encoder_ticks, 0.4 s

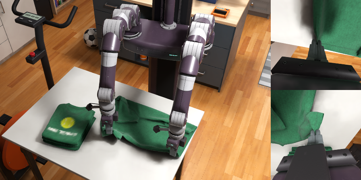R joints -5 69 -5 83 1 29 -99, 566 -144 880, 8 1 -100, 97 22 9, 4. L joints -2 73 2 68 0 33 81, 579 169 840, 6 0 -100, -98 20 -6, 3. Torso joints 787. Base. Camera 1371 232 1984, -69 -21 -69, -28 96 -1
1992,2828,1988,2987,2058,2378,927,4,2023,2883,2070,2826,2046,2418,2967,3,787,0,0,2048

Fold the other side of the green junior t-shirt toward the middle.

1976,2675,2048,3201,2065,2214,1084,6,2028,2787,2121,2954,2045,2283,2963,0,787,0,0,2048
